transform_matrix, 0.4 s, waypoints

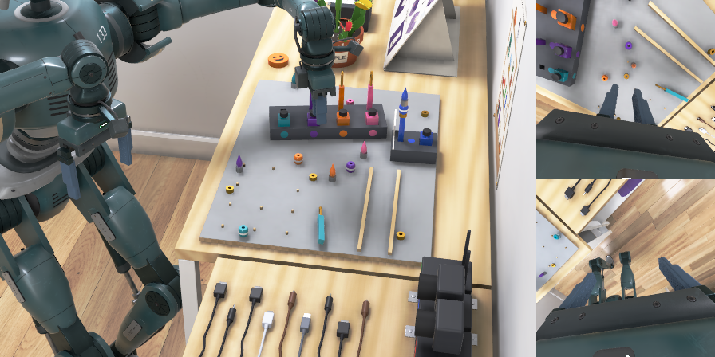R 368 -195 1089, 0 0 -100, 0 -100 0, 110. L 456 330 974, 3 5 -100, 73 -68 -1, 26. Base. Camera 1330 -985 1967, -49 64 -59, 80 60 -1
right matrix: 1.000 0.000 0.000 0.368 0.000 -1.000 -0.001 -0.195 0.000 0.001 -1.000 1.089; gripper: 0.110
left matrix: 0.677 0.735 0.034 0.456 0.733 -0.678 0.051 0.330 0.061 -0.010 -0.998 0.974; gripper: 0.026
base: 0.000 0.000 0.000

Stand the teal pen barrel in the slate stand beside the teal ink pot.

left matrix: 0.324 0.944 -0.055 0.496 0.936 -0.329 -0.129 0.273 -0.140 -0.009 -0.990 0.964
